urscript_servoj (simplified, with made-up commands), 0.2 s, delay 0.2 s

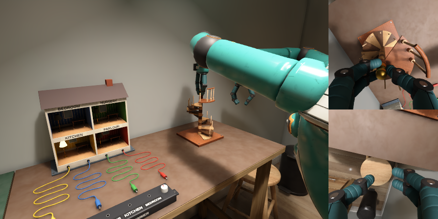R joints 108 92 -72 117 104 -90 48, 447 -300 938, 0 0 -100, 100 4 0, 30, tips 0 -24 145, 12 23 146, -12 23 146. L joints 132 22 -76 52 -76 100 -162, 557 -72 1014, 0 0 -100, -74 68 0, 6, tips 0 12 145, 12 -11 146, -12 -12 145. Torso joints 391. Base. Camera 99 666 1183, 66 -69 -29, -73 -69 -2
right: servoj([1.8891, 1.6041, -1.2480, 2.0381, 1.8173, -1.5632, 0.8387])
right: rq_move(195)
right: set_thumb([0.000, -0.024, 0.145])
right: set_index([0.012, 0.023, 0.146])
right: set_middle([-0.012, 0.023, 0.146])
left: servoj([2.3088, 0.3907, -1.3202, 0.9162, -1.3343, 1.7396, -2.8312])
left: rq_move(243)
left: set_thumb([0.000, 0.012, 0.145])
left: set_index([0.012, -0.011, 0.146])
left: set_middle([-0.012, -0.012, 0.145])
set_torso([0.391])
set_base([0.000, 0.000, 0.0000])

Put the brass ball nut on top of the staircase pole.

right: rq_move(194)
right: set_middle([-0.012, 0.022, 0.147])
left: servoj([2.3113, 0.3858, -1.3229, 0.9057, -1.3322, 1.7396, -2.7854])
left: rq_move(237)
left: set_thumb([0.000, 0.014, 0.146])
left: set_index([0.012, -0.013, 0.146])
left: set_middle([-0.012, -0.015, 0.146])
set_base([0.000, 0.000, 0.0003])
